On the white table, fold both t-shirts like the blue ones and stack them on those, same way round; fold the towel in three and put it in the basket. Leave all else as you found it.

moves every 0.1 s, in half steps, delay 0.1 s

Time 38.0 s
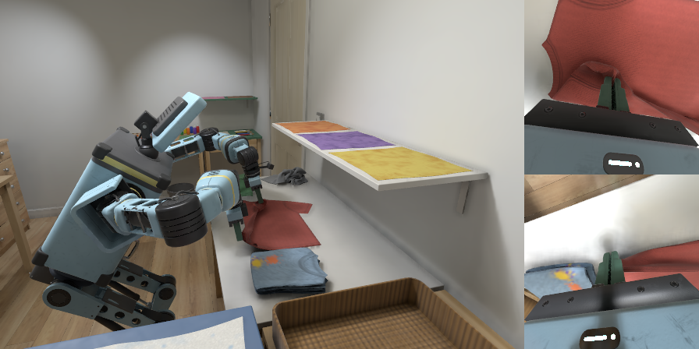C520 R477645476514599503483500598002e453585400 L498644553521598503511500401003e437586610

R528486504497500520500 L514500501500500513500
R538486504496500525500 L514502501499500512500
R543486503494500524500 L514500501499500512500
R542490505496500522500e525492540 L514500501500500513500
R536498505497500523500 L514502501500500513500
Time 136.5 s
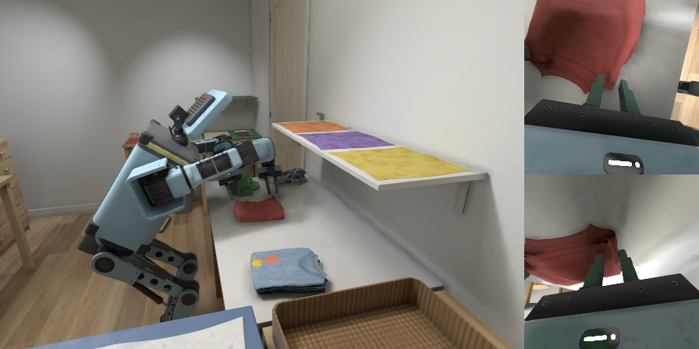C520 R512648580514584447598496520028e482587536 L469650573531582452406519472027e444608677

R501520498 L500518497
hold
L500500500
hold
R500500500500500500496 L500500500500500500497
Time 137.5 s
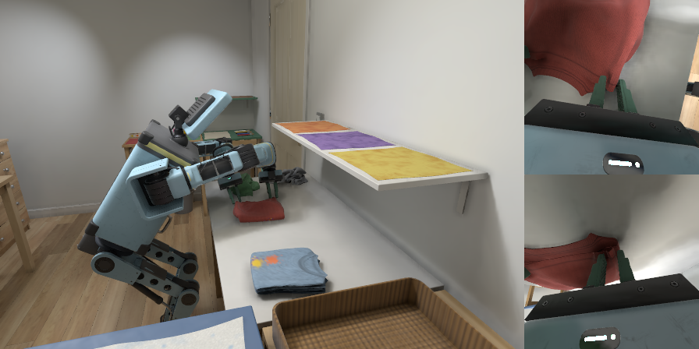C520 R512652579513584447598497519017e482588536 L470654573531582452406519472016e444610677

R498500499502500501496 L502500501500500500496
R498500499 L503500500
R500500500500500500497 L503500500500500500497
L503500500
R498500499500500500495 L504500501500500500495
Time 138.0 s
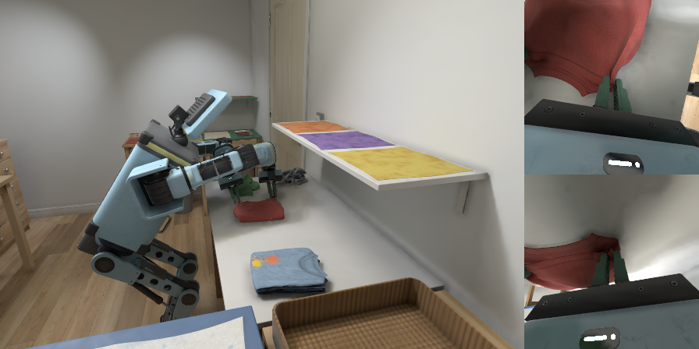C520 R511652579513584447598497519010e482588536 L470654573531582452406519472009e444610677

R498500499500500500495 L504500501500500500495
R498500499 L504500501
hold
hold
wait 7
R499492502508500499500 L500492503509500502500
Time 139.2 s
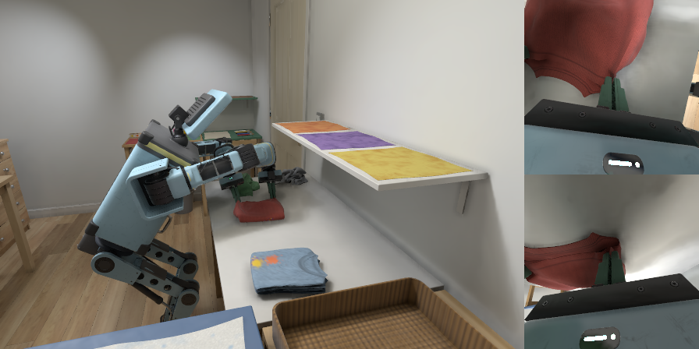C520 R511652579513584447598497519003e482588536 L471654573531582452406519472003e444610677

R499486504518500499500 L500484503518500503500
R499482502524498498500 L498480499523498503500
R499482502527498498500 L497480500526498502500e529446459
R499480502530498498500e513474441 L499476502529500502500
R500476500530498498500e511476440 L499474502530500503500
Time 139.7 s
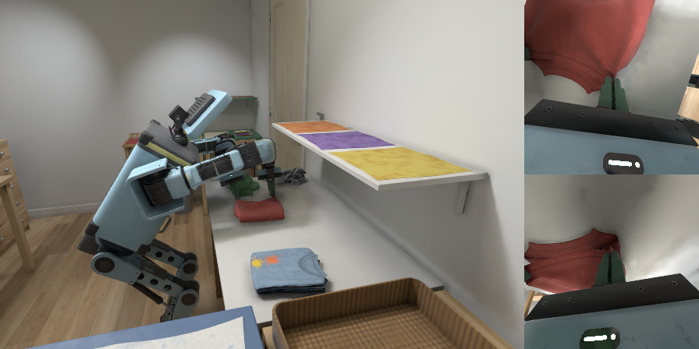C520 R511648580515592464598492519003e486582523 L471649574530590468406522475003e450598667

R500476497530498498500e509478436 L498472499530498503500
R500476497531498499500 L498472496530498500500
R499474494531498499500 L499472494533500500500
R501474493532500497500 L498472493533500500500
R502472491534500499500 L499470492532500502500
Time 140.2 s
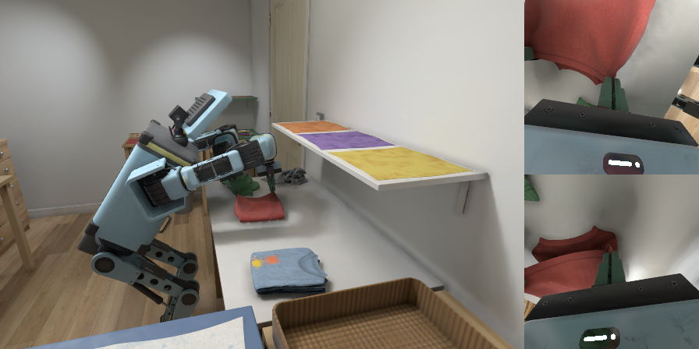C520 R511641579517598493597484517003e488578505 L470641573528596496405527482003e456584650

R501472488533500500500 L502470491532500502500
R501474488530500500500 L502472491532500502500
R501474488529500502500 L500472490530500503500
R501474488528500504500 L501474488528500504500
R501476488528500504500 L501476486526500502500
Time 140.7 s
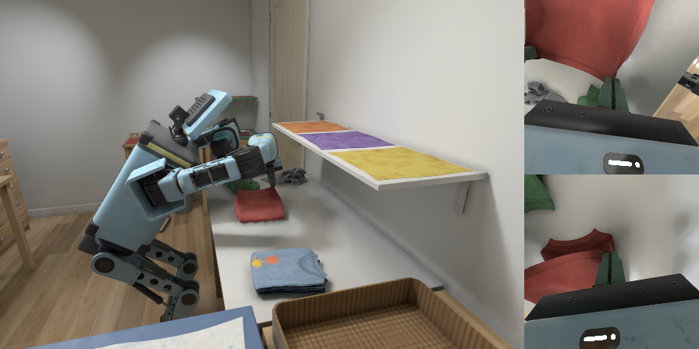C520 R511633576517596522597480512003e487580486 L470633570526594524405529490003e457574632

R501478488526500502500 L501478488524500501500
R501480488522500502500 L501480488522500502500
R501488493513500503500 L501488493514500501500
hold
hold
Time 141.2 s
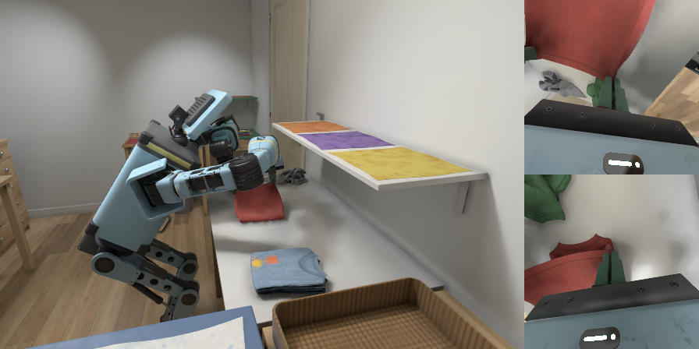C520 R511629573514591540598481508003e486584476 L470628567524588541404528495003e457571622

R500500503
hold
hold
hold
B500498500
B499492500
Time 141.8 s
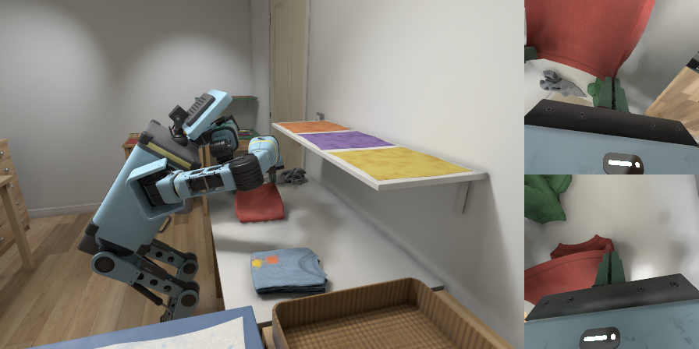C520 R511629573514591539598481508003e486584476 L470628567524588541404528495003e457571622

B497484500
B496477500
B495472500
B495470500
B495471501
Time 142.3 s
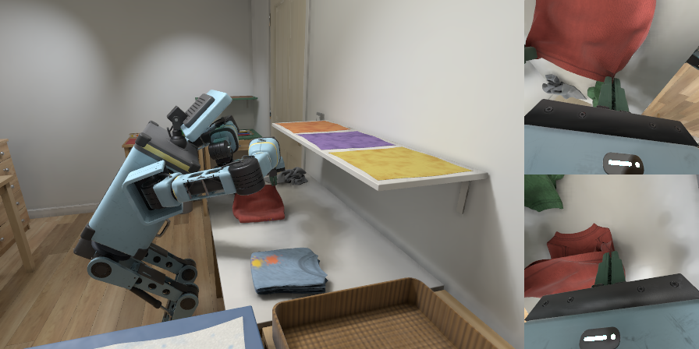C520 R512629562514591539598481508003e487584463 L471629556524588541404528495003e458571609

B496474501
B497480500
B498487500
hold
hold
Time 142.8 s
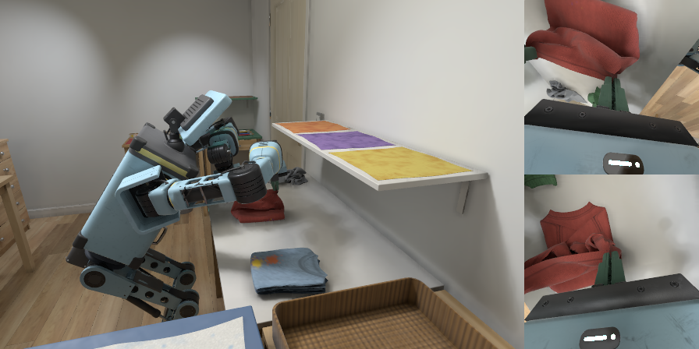C520 R513629551514591540598481508003e488584454 L472629544524588541404528495003e458571599

hold
R500500500
hold
hold
hold
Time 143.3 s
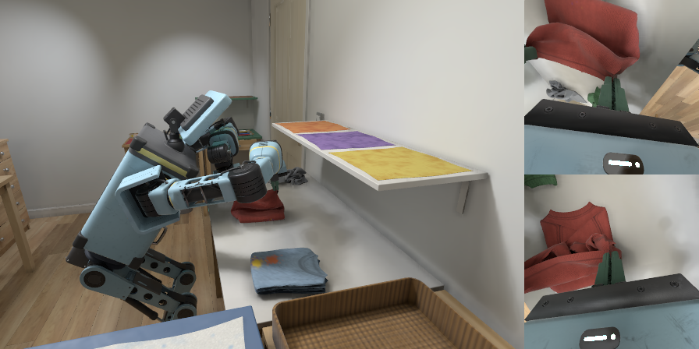C520 R513629551514591539598481508003e488584454 L472628545524588541404528495003e458571600

hold
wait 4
R500486503503500500500 L500486503502500501500e490478500
R502470507504500501500 L502470507504500501500e480458497
R502460507506500499500 L504460508504500501500e481462498
R502460507506500499500 L504458508506500502500
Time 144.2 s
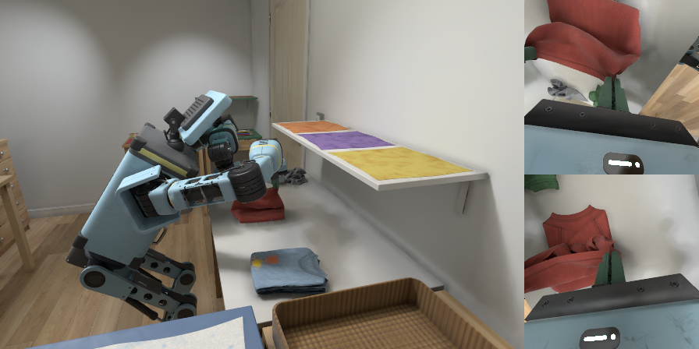C520 R513624552514590541598481508003e487582454 L472624546524587542404528496003e455565600

R505458506506500499500 L505458509506500502500
R504458508507500501500 L505460509506500502500
R501460508507500501500 L504462508506500502500
R502466507506500499500 L502466507506500502500
R502480504 L502480504
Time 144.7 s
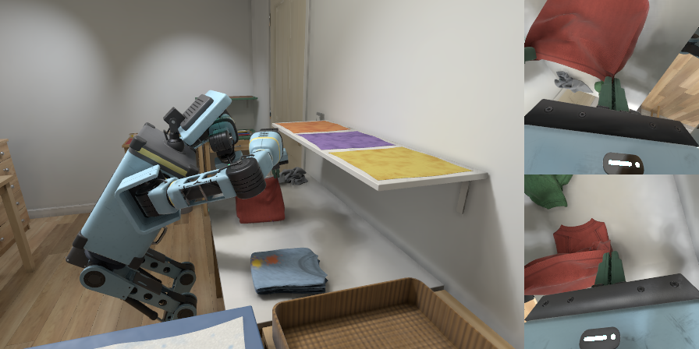C520 R514613554514587547598480507003e487579455 L473613548522586547404526497003e453561599

L502494501
hold
hold
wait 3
R501516498502500501500 L501516498
R501532498503500502500 L500532497502500501500
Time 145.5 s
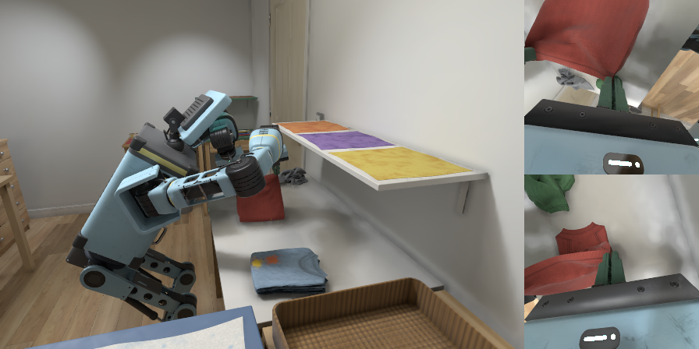C520 R514612554514587548598480507003e487580454 L473612549521585548403526497003e453561599

R502542497502498504500 L501542496503498502500
R501544496502498504500 L501544496505498504500e508516486
R501546496504498505500 L500546497
R502544497504498505500 L500544497503500502500
R501542498504498505500 L501542496503500502500
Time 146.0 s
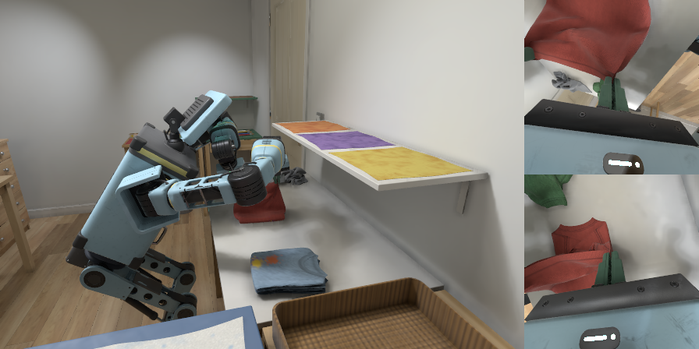C520 R514624553510586550598484508003e488588452 L473624548519584550403524497003e456567596

R501536498e501514493 L502534497503498502500
R500520497 L500518500
hold
hold
hold
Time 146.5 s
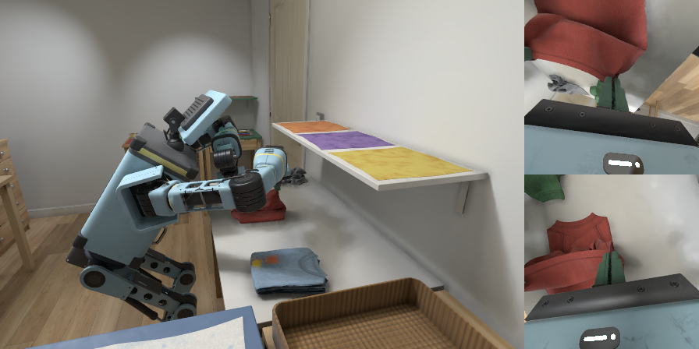C520 R514630553508585551599486508003e488589451 L473630547517584552403523496003e457569595

hold
R502500501
L500500500
hold
B500499500
B500496500
B499491500
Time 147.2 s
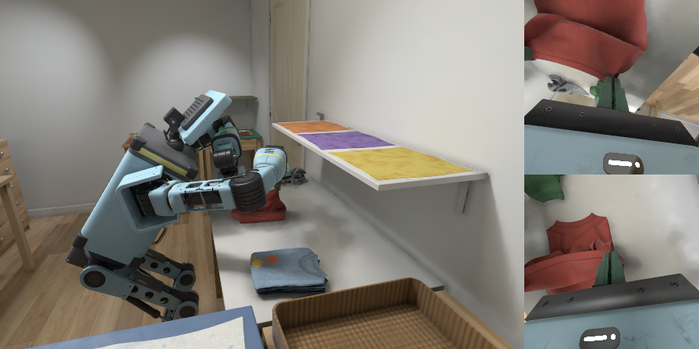C520 R515630553508586551599486508003e488589450 L474630547517584552403523496003e457569594

B499486500
B499482500
B499478500
B498474500
B498471500
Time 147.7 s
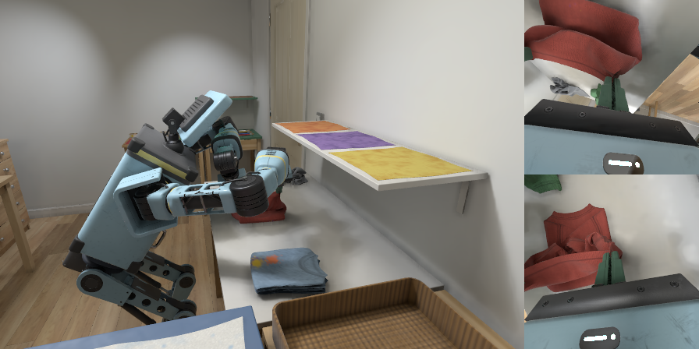C520 R516630544508586551599486508003e490589440 L475630538517584552403523496003e459569583

R500500497502500501500 L500500497 B498469501
B498467501
B498465500
B498464500
B498463500
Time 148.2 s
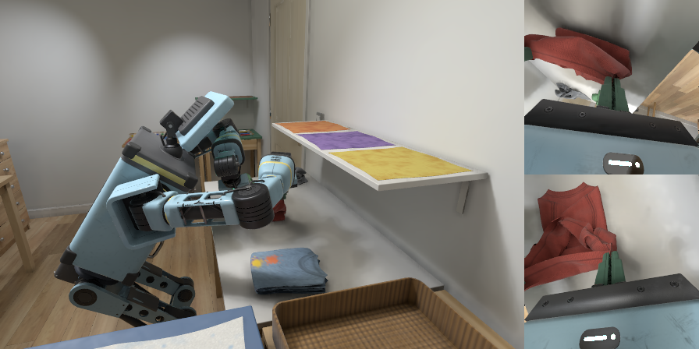C520 R519630526507585552599486508003e493590421 L478630520517584552403523496003e462569565

B498463500
B498464500
B498465501
B498467501
B498469500
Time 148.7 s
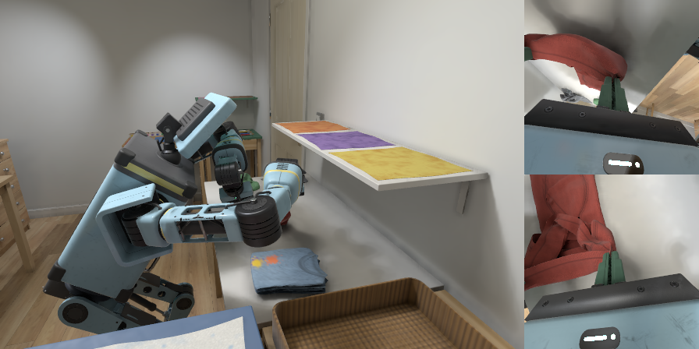C520 R523630506507585552599486509003e497590402 L482630500517584552403523496003e465569546

B498472500
B498475500
B499478500
B499482500
B499486500
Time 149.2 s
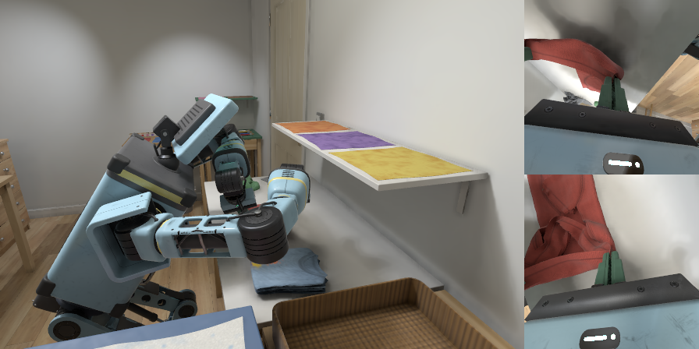C520 R525630492507585552599486509003e499590389 L484630486517584552403523496003e468569533

B499491500
B500495500
hold
hold
hold
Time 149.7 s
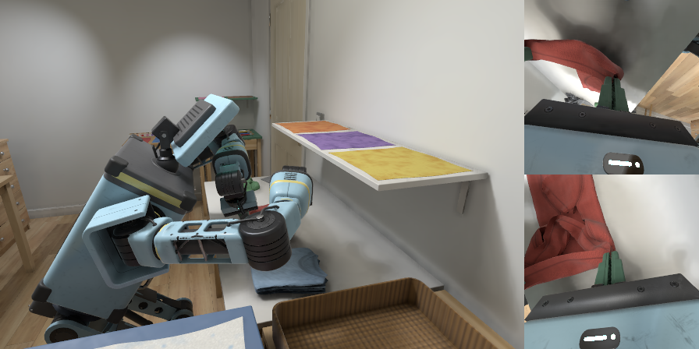C520 R526630489507585552599486509003e500590386 L485630483517584552403523496003e468569530

hold
hold
hold
R501512498497500500500 L501512498497500500500
R500522497493498502500 L500522497494500501500
R501526496493498502500 L500526497494500501500
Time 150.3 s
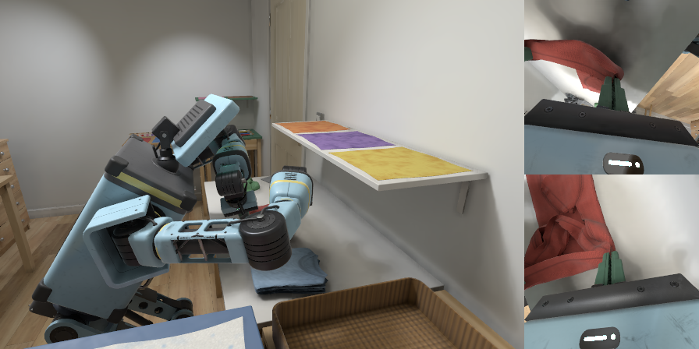C520 R526632488507586550599487509003e500590387 L485631482517584551403522495003e469571530

R501526496493498502500 L501526496493500499500
R501526496493498502500 L501526493492500501500
R502524494493498502500 L501526493493500502500
R503524492493500502500 L501526493494500501500
R502526491493500502500 L501526493493500499500
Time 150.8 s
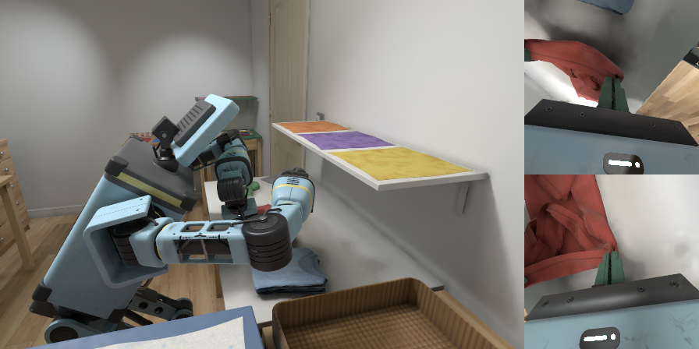C520 R526638487504589545599490512003e501592389 L485638481516588545402521494003e471575532

R501526493493498502500 L501524493493498499500
R501524493493498502500 L501524493493498502500
R502526491493498502500 L500526490493500502500
R503528490493498502500 L501528488493500499500e509528502
R503530487493498502500 L501528486494500501500e511538499
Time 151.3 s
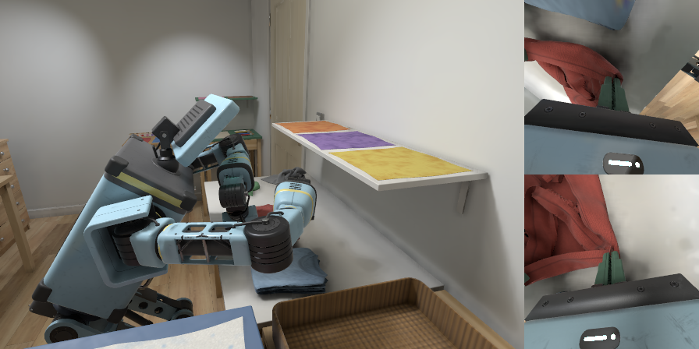C520 R527646485501592539599493514003e501595390 L485646479516590540402520492003e473581532

R503528487493498502500 L503526487494500501500e509534495
R503522487493500502500 L503522487493500499500
R501516488495500504512 L500518490494500501511
R501508493496498502500 L501510493497500500500
R501502496497500500529 L499502494498500499521
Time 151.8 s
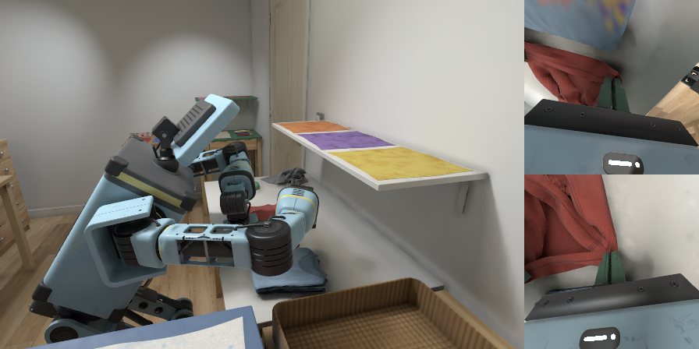C520 R527652481498594534599496515003e502597390 L485652475515592535402519490014e474586532

R501492496497500500500 L499492494497500500500
R499486494497500500500 L499486494496500499500
R500490497497500500500 L500490497
hold
R500500500
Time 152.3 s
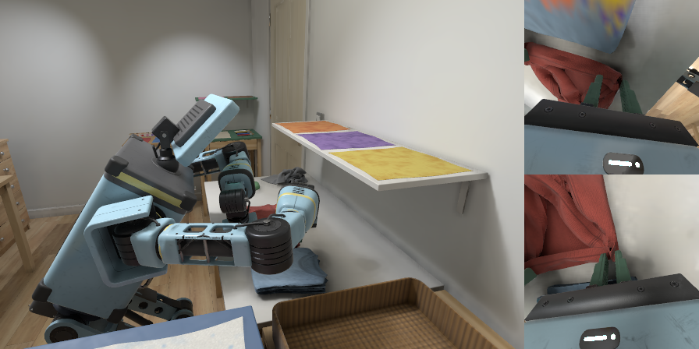C520 R527650480498595531599497516028e502595390 L485650474516593533403520490032e474585532

hold
hold
hold
R498484503496502495500 L498484503497500498500
R494468508493502489500e500466513 L494468508492502494500
R493458512490502487500e498460519 L493460512490502490500
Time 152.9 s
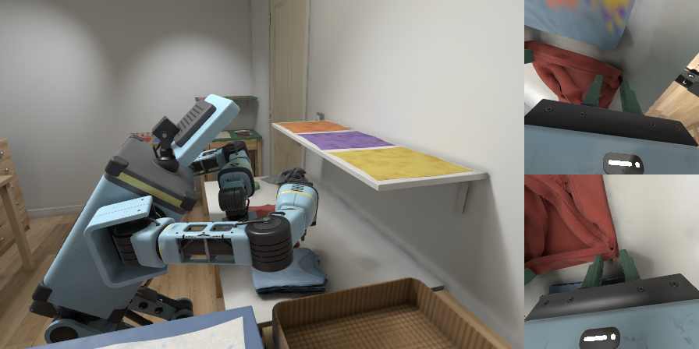C520 R527646481502596529599493515032e502592392 L485646475518594531403522490032e473583535

R492458514490502487500e499462524 L493460515490502490500
R491460518491502488500e498462526 L494460518491502493500
R490462523492502491500 L492462524491500495500
R488464529492502494500 L491464528492500497500
R488462531495500496500 L493462532494500498500
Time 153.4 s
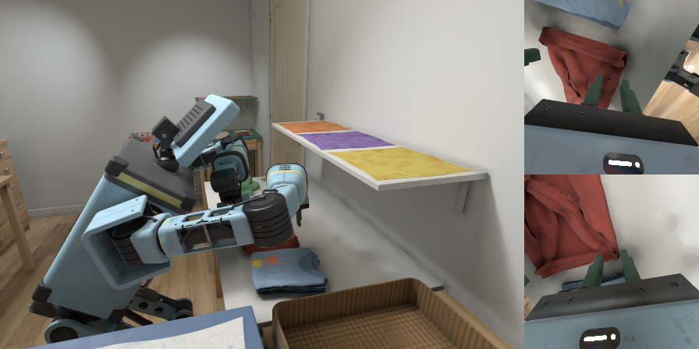C520 R524635487512597520598485514032e501582400 L483636481525594522405528489032e471578546

R489466534495500496500 L492466537496500499500
R488466539495500496500 L491468538496500499500
R487468543494500498500 L491470541494500498500e480482552
R488472541494502498500 L491472544494500498500
R489476544495500496500 L492474547496500499500
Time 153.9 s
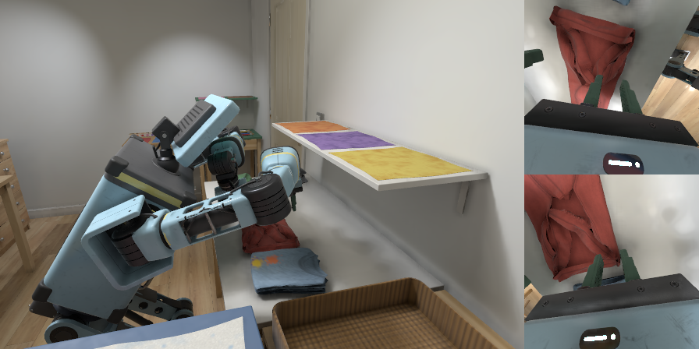C520 R521627497515598515598483514032e500576412 L480627492526595517405529487032e466573560

R489478544495500496500 L493478545496500499500
R490482543495500496500 L494484544496500499500
R491486538497500498500 L495486539
R496492522498500499500 L497492523498500499500
R499498507 L498498506
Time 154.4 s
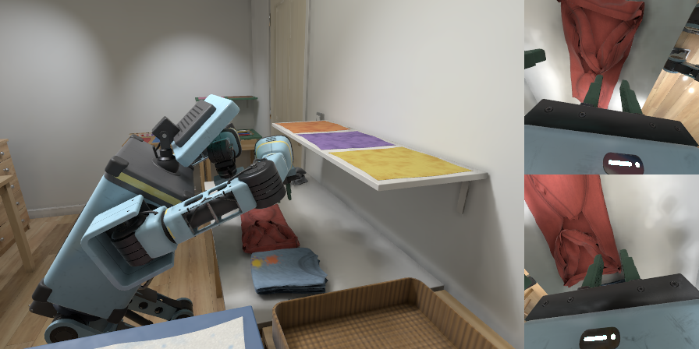C520 R518622508517598512597481515032e498573424 L479622502528595513405529487032e461574572

hold
hold
R498502499 L502500520498500503505
R497504500497500500500 L503502538494500505512
R498506503496500502500 L502504547492500504500
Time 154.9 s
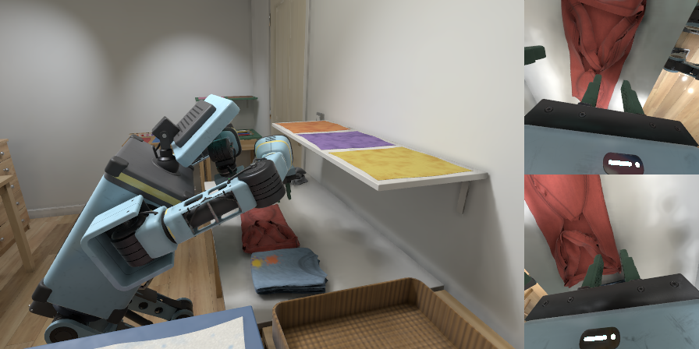C520 R518623507517598511597481515032e498573425 L479622506526596511405527486044e459576577

R496506502496500502500 L503506548492500504507
R494506501496500502500 L506508551492500504500
R493506502 L506508551491500505507e460522558
R494508505497500500500 L507508553491500505500
R494508505494500501500 L508510555491500505508
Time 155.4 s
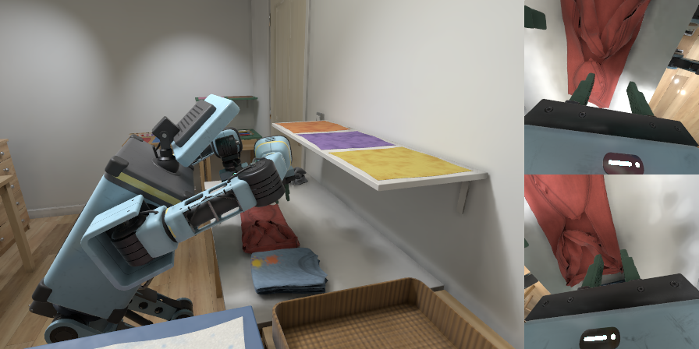C520 R516624508516598508597483516032e498573427 L480624520522598502404522484058e449583593

R492508507 L510514556489500504500
R491508505496500502500 L511514554489500504509
R491508505496500502500 L511514554491498505500
R489508507496500502500 L513516555491498505506
R488510509496500502500 L512516557488500506500
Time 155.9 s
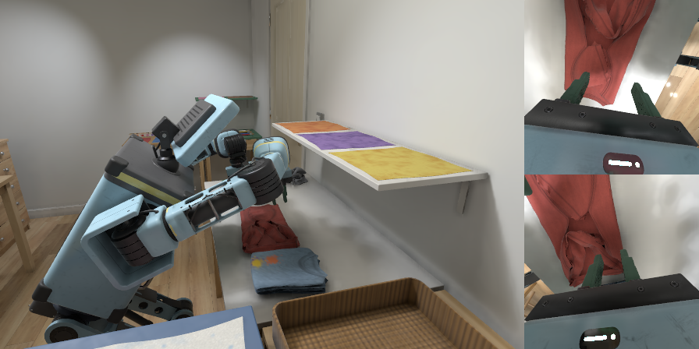C520 R514627510515599504598485516032e497574431 L484628536517598493403515481081e436592605

R487510510495500504500 L514516557489502507504
R487510510495500504500 L519518560492502507500
R486510512496500505500 L522520563492500507504e464516520
R483510515496500505500 L524524564489500507500e467514517
R482510517496500505500 L523524561491502505503
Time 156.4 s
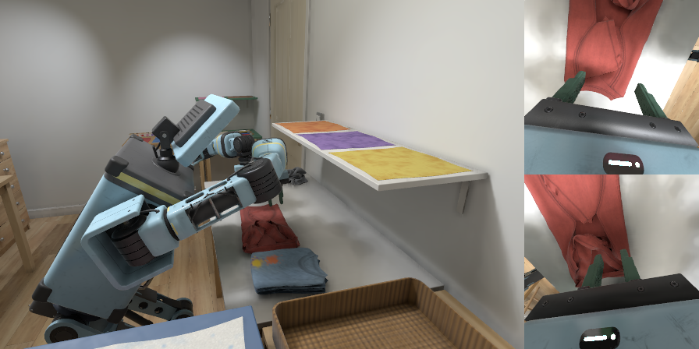C520 R510629513511599500598489517032e496576436 L489634553510598483402507481089e426598611

R482512517496500505500 L520528553492502507500
R482512514496500505500 L519528545492502507503
R482512514496500505500 L512530530492502507500
R480510512496500505500 L507534518494500505500
R479510511494500505500 L503540510
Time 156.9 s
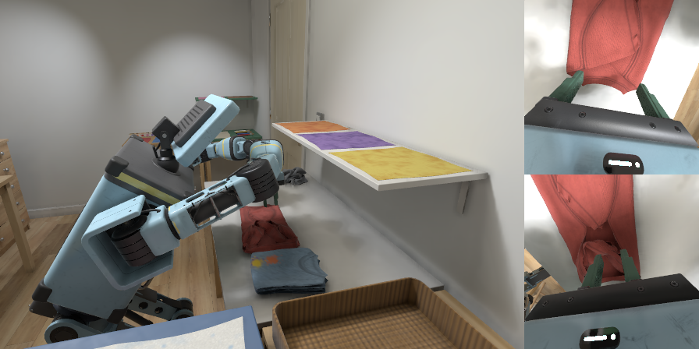C520 R505633517506600496598495517032e495578442 L493642563504597475401500483095e423603613

R479510511494502505500 L499542504
R477512510495500506500 L499546502
R479510507496500505500 L499544502
R488506503498500503500 L500528500
hold
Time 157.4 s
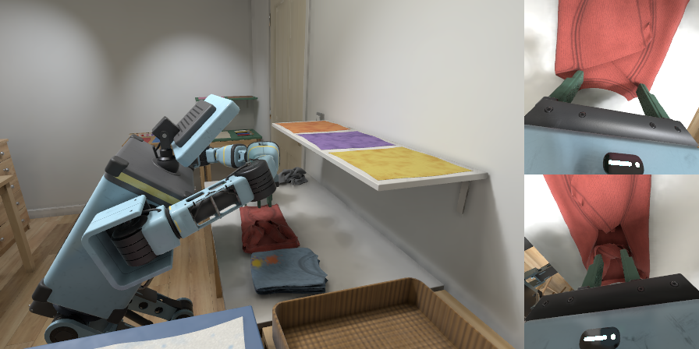C520 R499635519502600491599500517032e494579447 L493653564504597475402500483095e422607613

hold
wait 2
L500502500
L500504500
L500504500
L500504500
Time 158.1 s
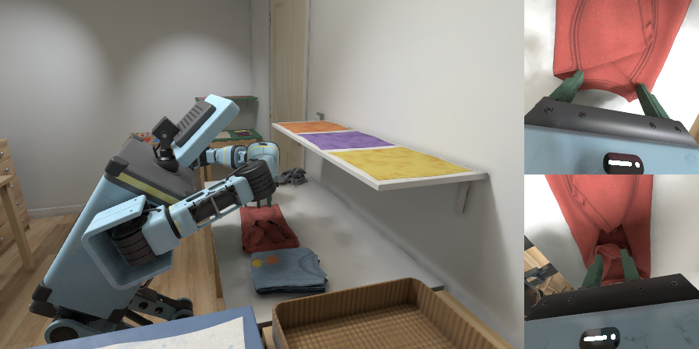C520 R499635519502600491599500517032e494579447 L493654564504597475402500483095e422607613

L500504500
L500504500
L500504500
L500504503
L499504512
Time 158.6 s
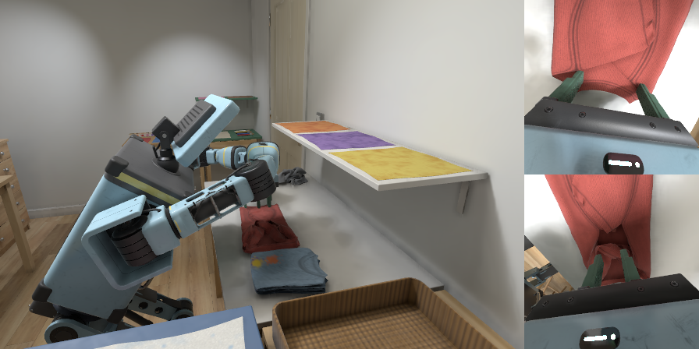C520 R499635519502600491599500517032e494579447 L493655564504597475402500483095e422608613

L497504520
L496504522
L496504522
L496502525
L496504525
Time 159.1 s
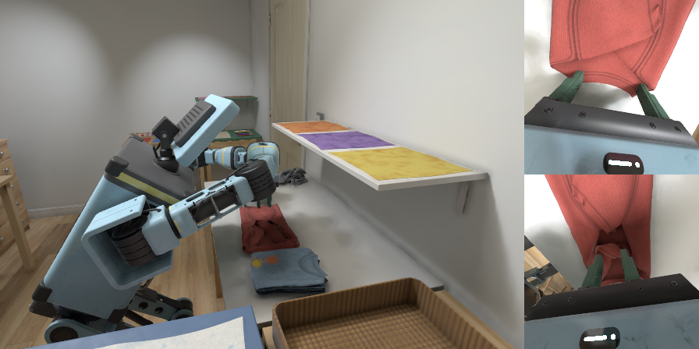C520 R499635519502600491599500517032e494579447 L492656569504597475402500483095e418608615

L497504523
L497504523
L494506524
L494506524
L496506525
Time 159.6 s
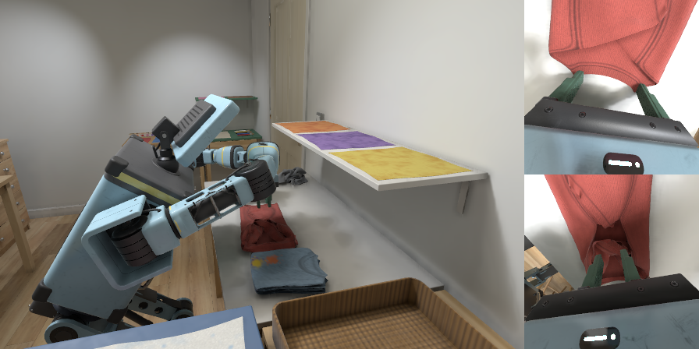C520 R499635519502600491599500517032e494579447 L491656576504597475402500483095e415608615

L497506523
L498504516
hold
L500504500
hold
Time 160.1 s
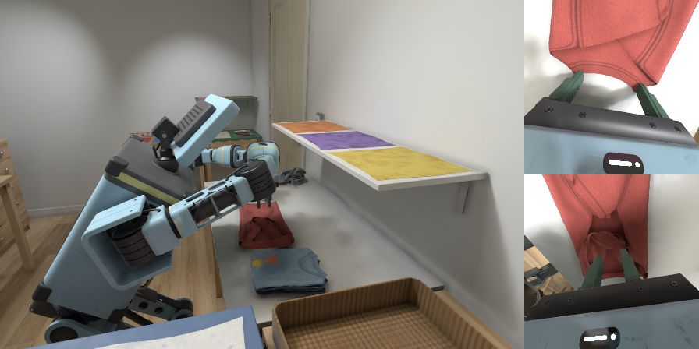C520 R499635519502600491599500517032e494579447 L490656580504597475402499482095e414608616

hold
R487508510e494494508
R474516518503500500497
R467522520504500501500
R469526517
R476528512502500501500
